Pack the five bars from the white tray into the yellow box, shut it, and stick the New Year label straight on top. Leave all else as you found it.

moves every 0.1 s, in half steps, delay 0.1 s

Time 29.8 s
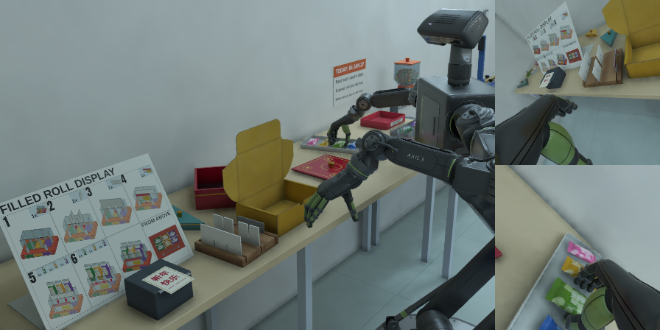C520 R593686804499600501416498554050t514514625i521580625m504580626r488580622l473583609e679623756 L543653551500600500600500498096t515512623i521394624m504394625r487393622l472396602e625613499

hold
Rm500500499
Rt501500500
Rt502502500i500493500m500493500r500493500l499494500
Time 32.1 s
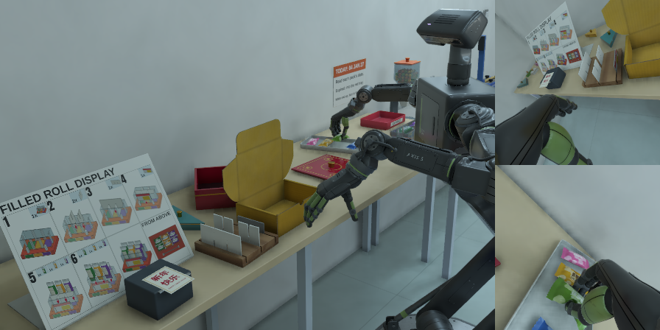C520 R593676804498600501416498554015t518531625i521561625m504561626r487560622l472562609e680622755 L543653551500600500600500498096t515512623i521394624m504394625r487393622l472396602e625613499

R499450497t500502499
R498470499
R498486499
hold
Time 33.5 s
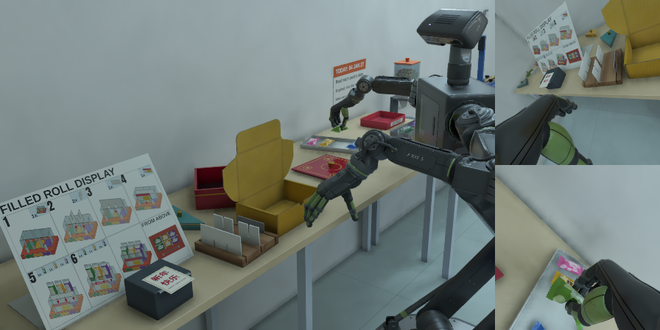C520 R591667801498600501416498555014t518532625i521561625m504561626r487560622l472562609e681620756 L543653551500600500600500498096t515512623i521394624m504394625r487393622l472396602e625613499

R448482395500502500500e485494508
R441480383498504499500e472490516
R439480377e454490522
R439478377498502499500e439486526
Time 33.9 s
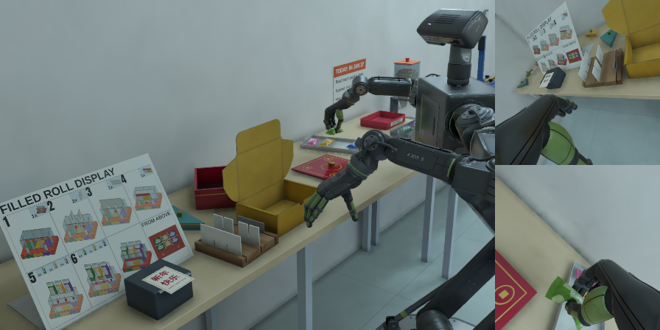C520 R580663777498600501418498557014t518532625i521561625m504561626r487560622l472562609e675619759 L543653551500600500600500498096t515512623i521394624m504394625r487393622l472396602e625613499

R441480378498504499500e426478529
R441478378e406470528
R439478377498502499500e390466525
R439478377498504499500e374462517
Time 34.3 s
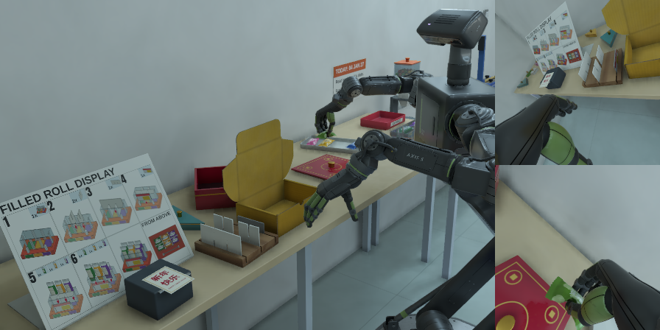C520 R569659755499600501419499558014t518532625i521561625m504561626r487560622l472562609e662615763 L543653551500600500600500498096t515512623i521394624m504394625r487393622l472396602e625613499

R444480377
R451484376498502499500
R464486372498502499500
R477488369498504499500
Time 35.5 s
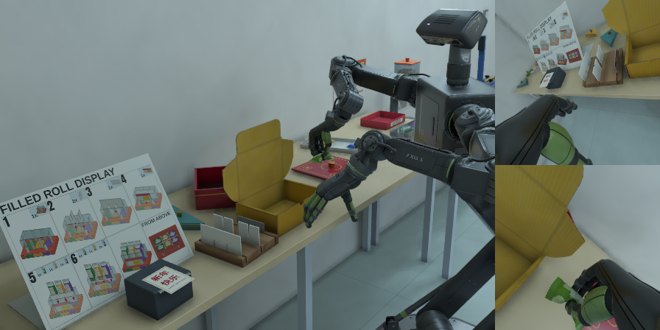C520 R552655668500600500423500564014t518532625i521561625m504561626r487560622l472562609e577589723 L543654551500600500600500498096t515512623i521394624m504394625r487393622l472396602e625613499

R434504388500502500500e450508387
R427502394e463508389
R432502405
R443500421497500501500
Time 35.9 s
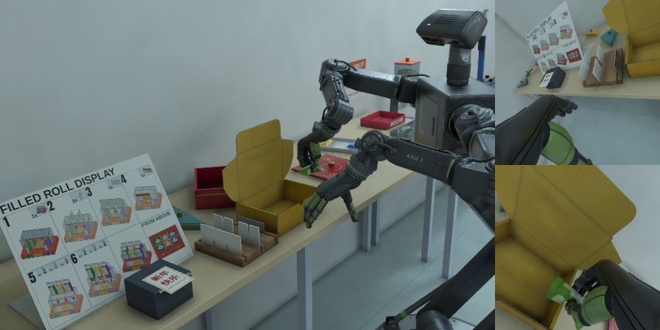C520 R537656644501600501424500565014t518532625i521561625m504561626r487560622l472562609e568591699 L543654551500600500600500498096t515512623i521394624m504394625r487393622l472396602e625613499

R461500448
R477500473
R489498490
R498496499499500502500
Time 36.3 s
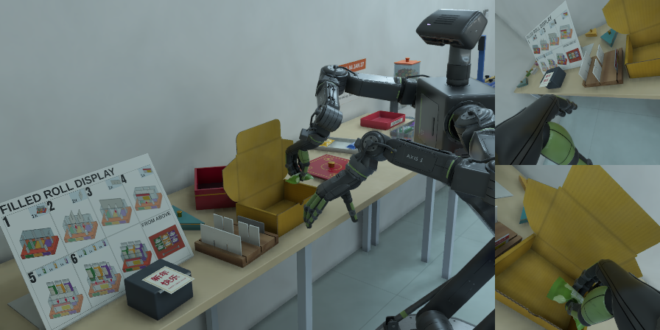C520 R530656634501600500424500565014t518532625i521561625m504561626r487560622l472562609e567593691 L543654551500600500600500498096t515512623i521394624m504394625r487393622l472396602e625613499

hold
R501498503
hold
hold
R501512507
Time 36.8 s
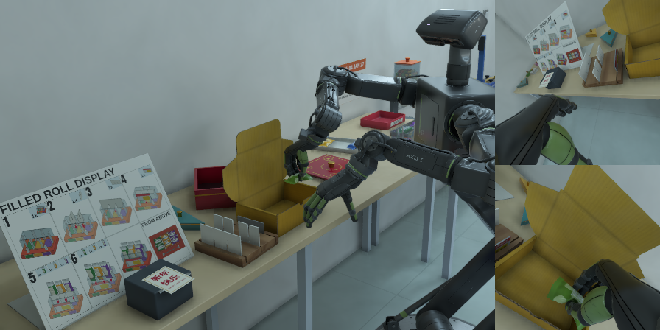C520 R529656633500600500424500565014t518532625i521561625m504561626r487560622l472562609e567593690 L543654551500600500600500498096t515512623i521394624m504394625r487393622l472396602e625613499

R498530513
R492558521
R488578525e496538509
R491588522e496546505
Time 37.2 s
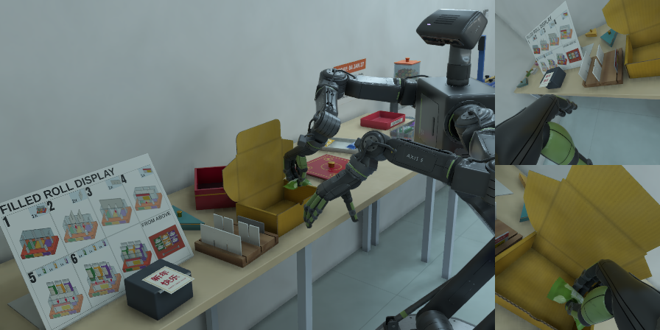C520 R528666636500600500424500565014t518532625i521561625m504561626r487560622l472562609e566599692 L543654551500600500600500498096t515512623i521394624m504394625r487393622l472396602e625613499

R495584515e496548498
R499570506e498538495
R501550503
R502528501
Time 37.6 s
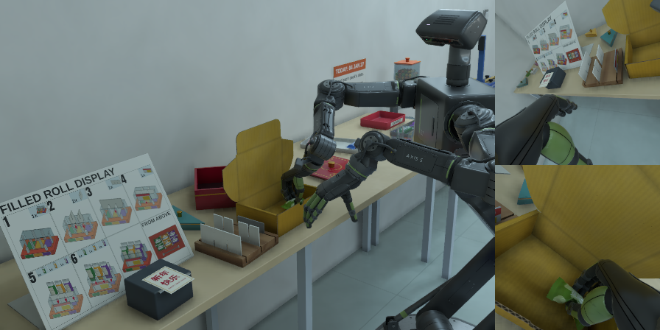C520 R527682639500600500424500565014t518532625i521561625m504561626r487560622l472562609e565608691 L543654551500600500600500498096t515512623i521394624m504394625r487393622l472396602e626613499

R504514502
R501504503
hold
hold
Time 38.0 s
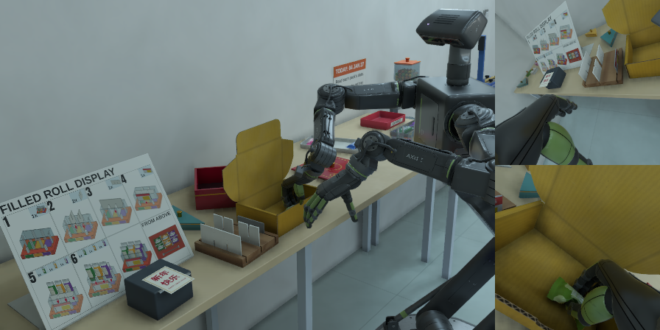C520 R527686639500600500424500565014t518532625i521561625m504561626r487560622l472562609e565609691 L543654551500600500600500498096t515512623i521394624m504394625r487393622l472396602e626613499

hold
hold
R504496502
R505496504
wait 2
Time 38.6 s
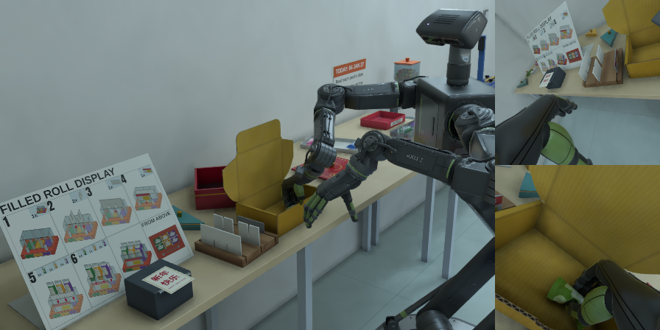C520 R527686639500600500424500565014t518532625i521561625m504561626r487560622l472562609e565609692 L543654551500600500600500498096t515512623i521394624m504394625r487393622l472396602e626613499

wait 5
Rt496491500i500510500m500510500r500508499l500510500
Rt495486499i500515499m500516499l500513500
Rt496487499i500514500m500513500r500509500l500510500
Rt499495500i500505500m500505500r500508500l500505500
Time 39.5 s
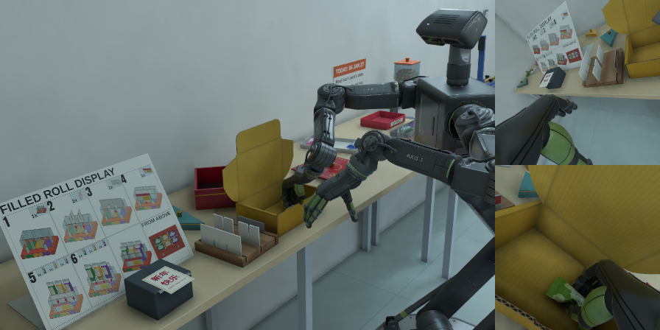C520 R527686639500600500424500565028t516525625i521568625m504569625r487566621l472570609e565609692 L543654551500600500600500498096t515512623i521394624m504394625r487393622l472396602e626613499

Rt501500500m500499500
Rt501502500i500498500
hold
hold
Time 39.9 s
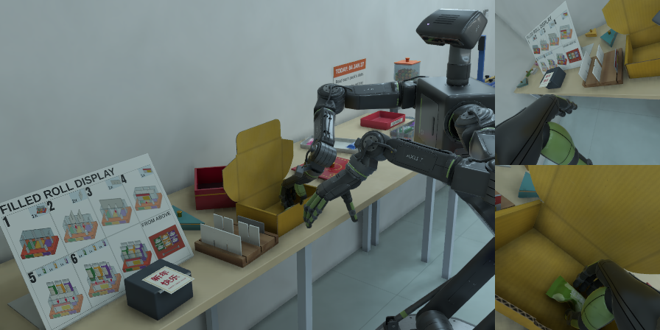C520 R527686639500600500424500565038t515520624i521573625m504573625r487573621l472575609e565609692 L543654551500600500600500498096t515512623i521394624m504394625r487393622l472396602e626613499

R503492504
R503480504
R502462501
R502436501
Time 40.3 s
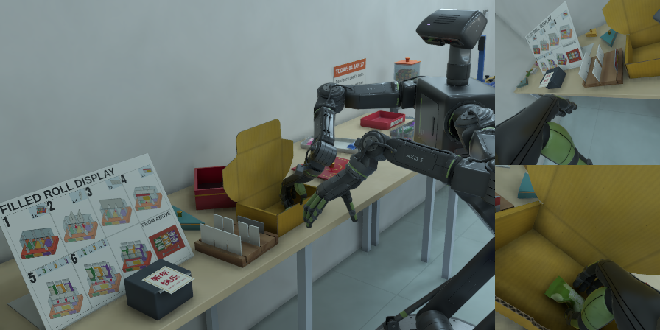C520 R527683639500600500424500565037t515521624i521573625m504573625r487573621l472575609e565607692 L543654551500600500600500498096t515512623i521394624m504394625r487393622l472396602e626613499

R502418501e503454508
R503412504e505450509
R503422504e505456507
R504446502e505470504
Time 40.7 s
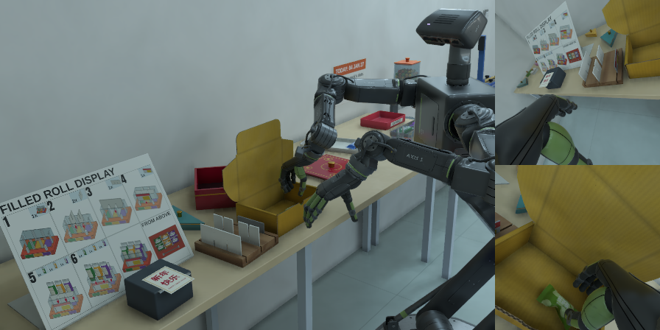C520 R527666639500600500424500565037t515521624i521573625m504573625r487573621l472575609e566597695 L543654551500600500600500498096t515512623i521394624m504394625r487393622l472396602e626613499

R502470501
R502488501
hold
hold
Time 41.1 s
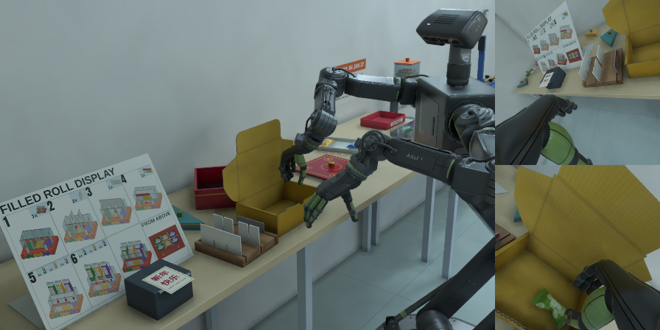C520 R527661639500600500424500565037t515521624i521573625m504573625r487573621l472575609e567595695 L543654551500600500600500498096t515512623i521394624m504394625r487393622l472396602e625613499

R509496513t500495500i500505500m500505500r500505500l500505500
R521494526
R539488548499500502500
R556486567499498502500
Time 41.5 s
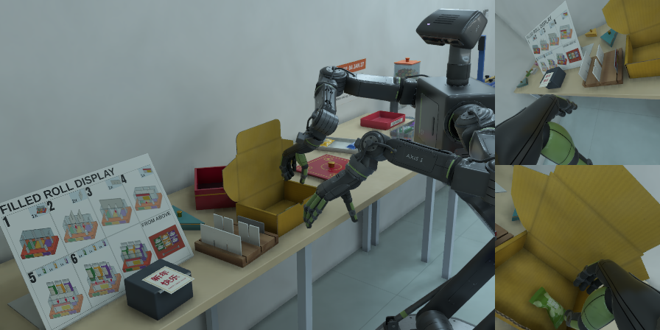C520 R529661642500600500424500565044t515517624i521577625m504577625r487577621l472579609e567595698 L543654551500600500600500498096t515512623i521394624m504394625r487393622l472396602e625613499

R569482587500498500500e527482586
R579480598e538478596
R578480604500498500500e550482604
R570482607e561486605
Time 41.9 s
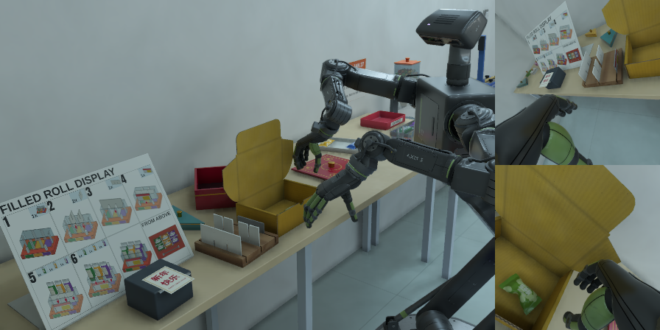C520 R543657658499600500424500564047t515516624i521578625m504578625r487578621l472580609e573591716 L543654551500600500600500498096t515512623i521394624m504394625r487393622l472396602e626613499

R552486614501498498500
R533490620
R514494627501498498500
R501496631502496501500e620522602
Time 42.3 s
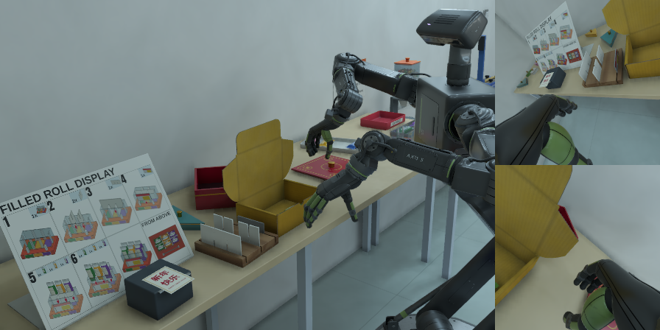C520 R554654682500600499423500563047t515516624i521578625m504578625r487578621l472580609e589590740 L543654551500600500600500498096t515512623i521394624m504394625r487393622l472396602e626613499

R496498633
R497498632500498500500
R503502632501498498500
R510504631502496501500
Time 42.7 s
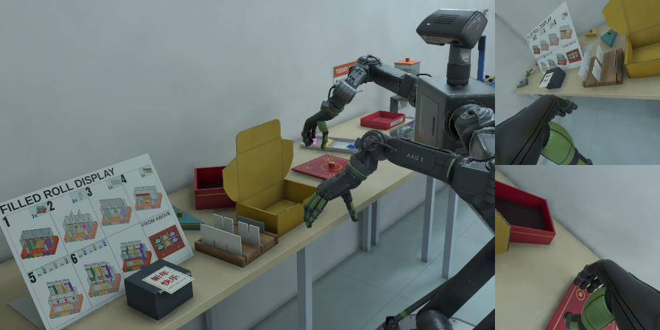C520 R554654713500600499421501561047t515516624i521578625m504578625r487578621l472580609e622600762 L543654551500600500600500498096t515512623i521394624m504394625r487393622l472396602e626613499

R522508628502496501500
R532512627502496501500
R537514626502496501500
R539514626502496501500e602548491
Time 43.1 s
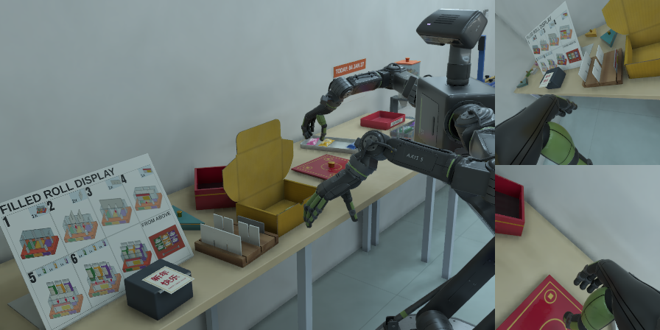C520 R558656738500600499419500559047t515516624i521578625m504578625r487578621l472580609e643609765 L543654551500600500600500498096t515512623i521394624m504394625r487393622l472396602e626613499

R542516625502496501500e587546484
R541516622500496500500e575538483
R538516623500494500500e557526483
R540516624e545516486
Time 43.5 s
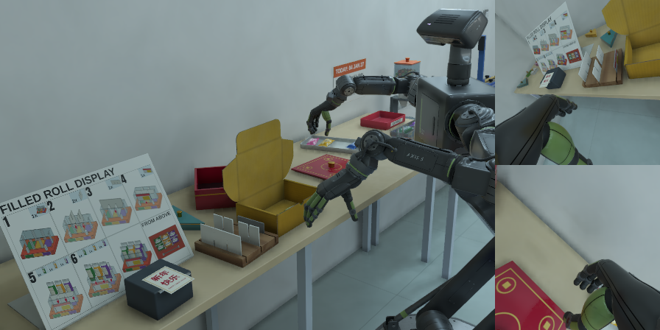C520 R566660764500600499418500557047t515516624i521578625m504578625r487578621l472580609e662618763 L543653551500600500600500498096t515512623i521394624m504394625r487393622l472396602e625613499

R540514624502496501500e529510490
R538516623503494499500e514512494
R537514622
R538514618502496501500
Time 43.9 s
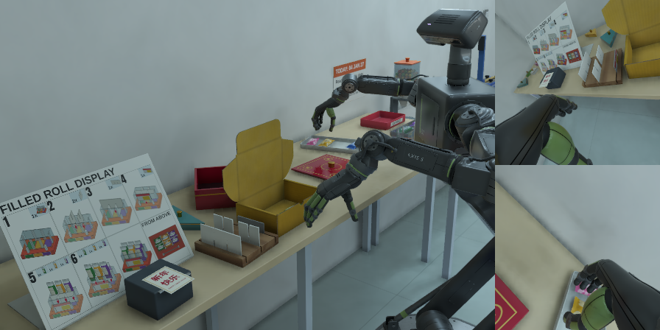C520 R575664795500600499415500553047t515516624i521578625m504578625r487578621l472580609e669621761 L543653551500600500600500498096t515512623i521394624m504394625r487393622l472396602e626613499

R534512605502496501500
R527510586502496501500
R518506560e480502506
R510502534
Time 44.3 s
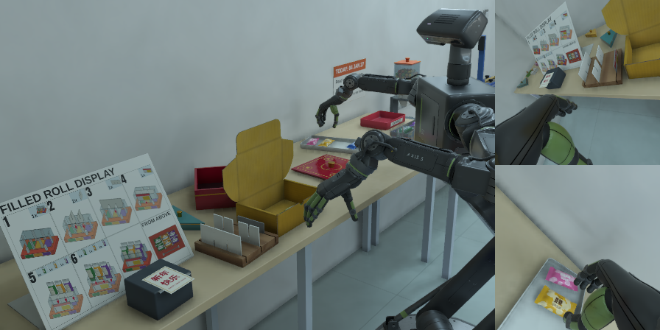C520 R582667814499600499414500551047t515516624i521578625m504578625r487578621l472580609e666620762 L543653551500600500600500498096t515512623i521394624m504394625r487393622l472396602e626613499

R505498513
hold
hold
hold
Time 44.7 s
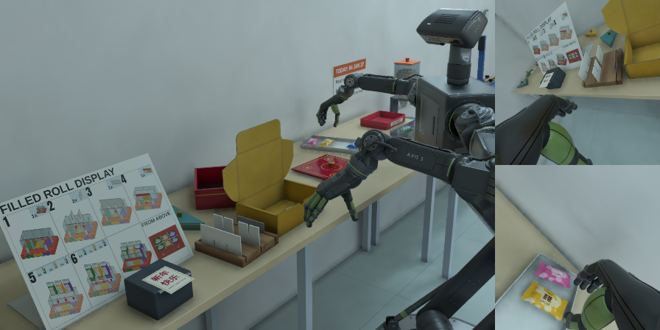C520 R583668819499600500414500551047t515516624i521578625m504578625r487578621l472580609e664620762 L543653551500600500600500498096t515512623i521394624m504394625r487393622l472396602e626613499

hold
hold
R499498497
R498500495
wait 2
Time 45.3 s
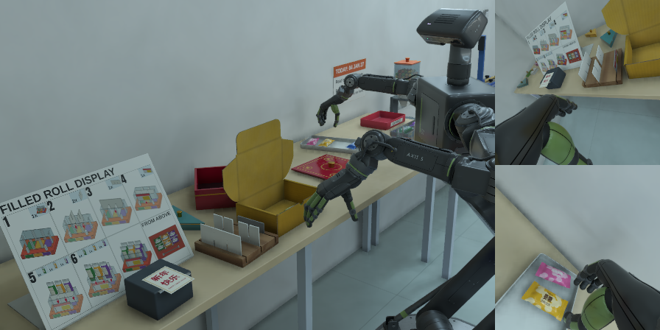C520 R583668819499600500414500551047t515516624i521578625m504578625r487578621l472580609e664620762 L543653551500600500600500498096t515512623i521394624m504394625r487393622l472396602e625613499

hold
R494516488t500499500i500501500m500501500r500502500l500502500
R487536476502498501500
R483554470503498504500i500501500m500501500
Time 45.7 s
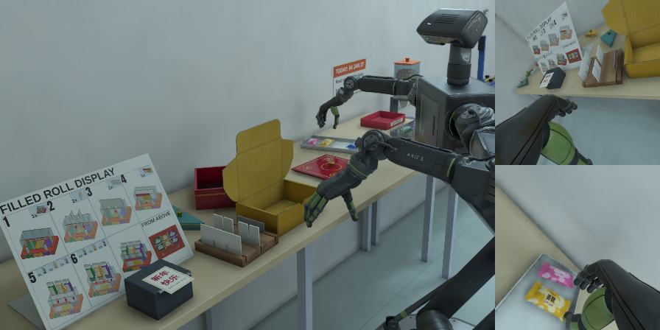C520 R582672816499600500413499550048t515515624i521579625m504579625r487580621l472581609e665620762 L543653551500600500600500498096t515512623i521394624m504394625r487393622l472396602e625613499

R483562472
R489558481
R495544491e496506500
R499530497e499508497
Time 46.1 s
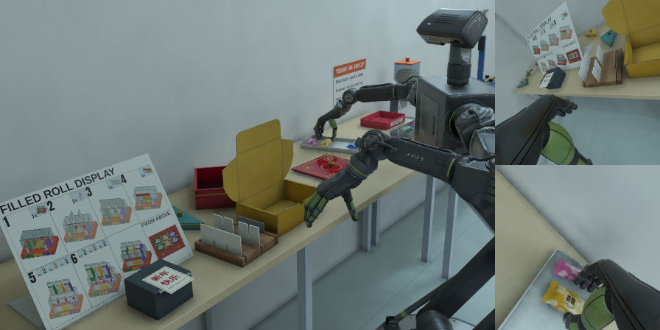C520 R579684812498600501413498550049t515515624i521579625m504579625r487580621l472582609e664621762 L543653551500600500600500498096t515512623i521394624m504394625r487393622l472396602e625613499

R501516498
R501506498
hold
hold
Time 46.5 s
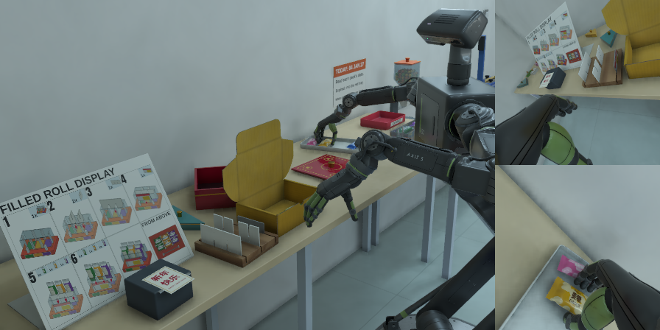C520 R579687812498600501413498550049t515515624i521579625m504579625r487580621l472582609e664622762 L543653551500600500600500498096t515512623i521394624m504394625r487393622l472396602e625613499

Rt501499500
Rt501498500i500492500m500492500r500493500l500494500
Rt501500500i501494501m499494502r499493502l499488501
Rt502515501i501494501m500494502r499493502l499488500
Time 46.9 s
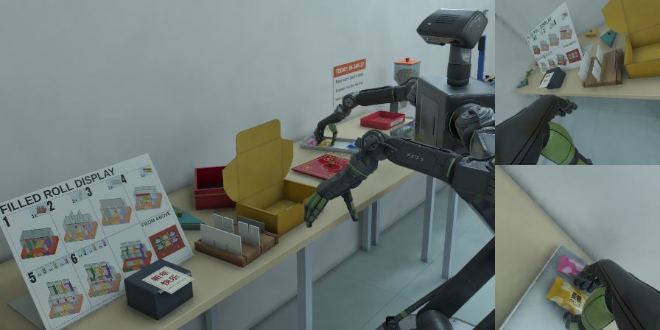C520 R579687812498600501413498550044t515515624i521574625m504574626r487575622l472576610e664622762 L543653551500600500600500498096t515512623i521394624m504394625r487393622l472396602e625613499

Ri501494501m500493501r499493501l500489500
Ri500493500m500492500r500491499l501491499
Ri499492500m500491499r501490499
Ri499491499m500490498r501491499
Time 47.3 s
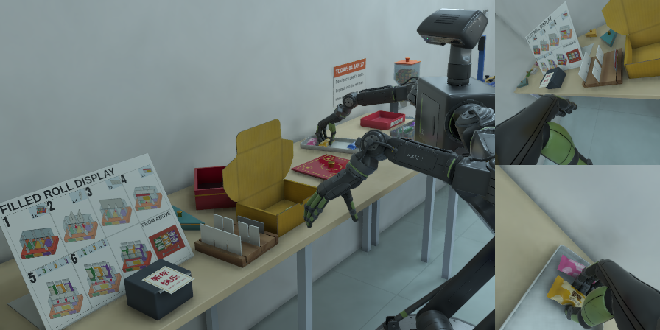C520 R579686812498600501413498550026t516526625i522568626m504567627r486567622l472564609e664622762 L543653551500600500600500498096t515512623i521394624m504394625r487393622l472396602e625613499

Ri499492499
Ri500495499m500496499
hold
hold
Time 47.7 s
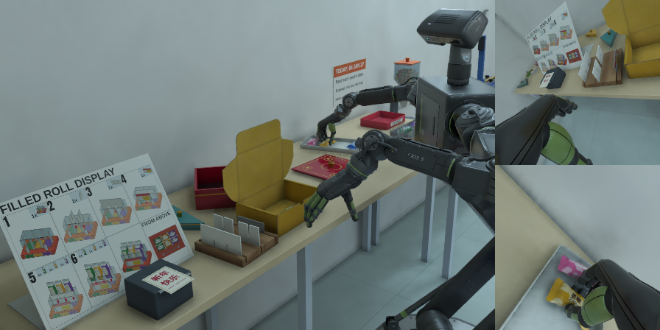C520 R579686812498600501413498550018t517527625i521561626m504560626r487560622l472563609e664622762 L543653551500600500600500498096t515512623i521394624m504394625r487393622l472396602e625613499

hold
R500490500
R500476500
R498454499
R501436498
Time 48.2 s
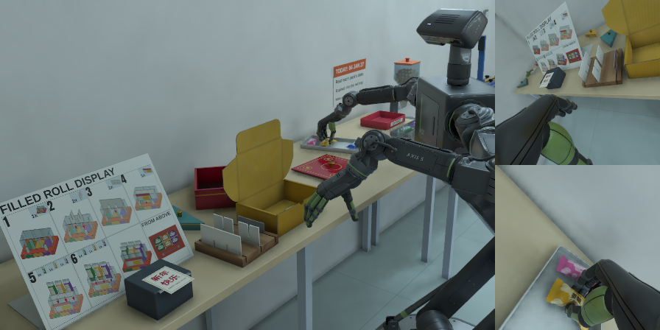C520 R579684812498600501413498550017t517528625i521561626m504560626r487560622l472563609e664622762 L543653551500600500600500498096t515512623i521394624m504394625r487393622l472396602e625613499

R501428498
R501434498
R501452498
R499470497
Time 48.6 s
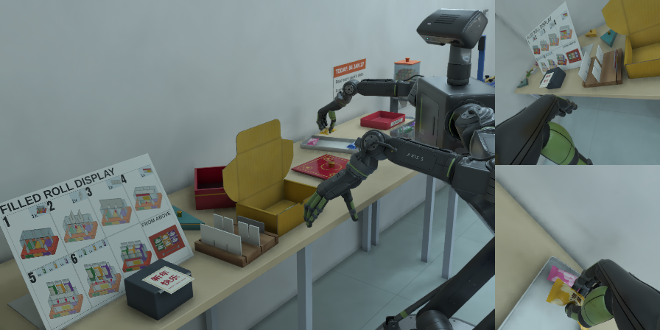C520 R579670812498600501413498550017t517528625i521560626m504560626r487560622l472563609e666620762 L543653551500600500600500498096t515512623i521394624m504394625r487393622l472396602e625613499

R500486500
hold
hold
R499496497
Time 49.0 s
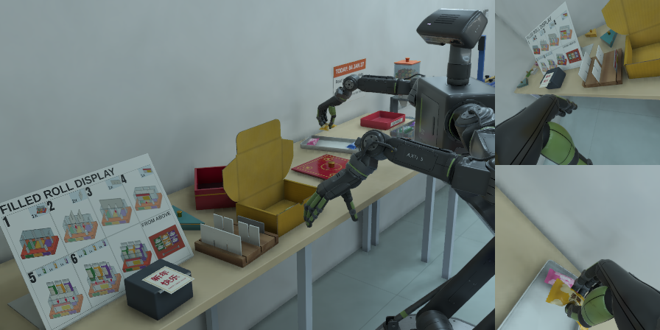C520 R579667813498600501413498550017t517528625i521560626m504560626r487560622l472563609e666620762 L543653551500600500600500498096t515512623i521394624m504394625r487393622l472396602e625613499

R498496495
R496496485e504510497
R491494469500502500500
R482488440500504500500
